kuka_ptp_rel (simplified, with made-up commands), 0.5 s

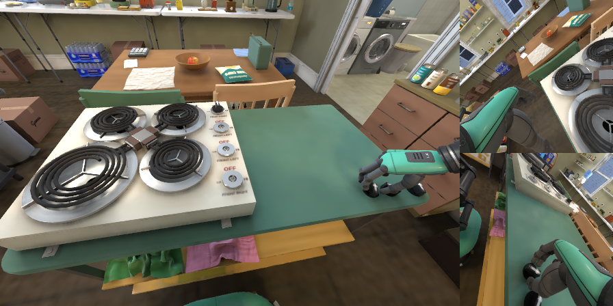R joints 80 114 -82 111 131 -58 -74, 358 -456 823, 1 -1 -100, 58 82 0, 28, tips 15 26 124, 24 68 125, 7 69 126, -10 40 66, -21 39 59. L joints 89 82 -47 109 81 -84 25, 517 380 1024, 0 0 -100, -100 0 0, 96, tips 15 12 123, 21 -106 124, 4 -106 125, -13 -107 122, -28 -104 102. Torso joints 155. Base. Head -10 33. Camera 192 -15 1194, 67 -14 -73, -17 -98 4

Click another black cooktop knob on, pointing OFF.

R: PTP_REL {A1 -0.02, A2 0.03, A3 -0.18, A4 0.05, A5 0.01, A6 0.15, A7 -0.13}
R: GRIP(18.4)
R: SET_thumb({thumb_x -0.1, thumb_y 4.1, thumb_z 0.0})
R: SET_index({index_x 0.0, index_y -3.6, index_z 0.0})
R: SET_middle({middle_x 0.0, middle_y -6.1, middle_z 0.0})
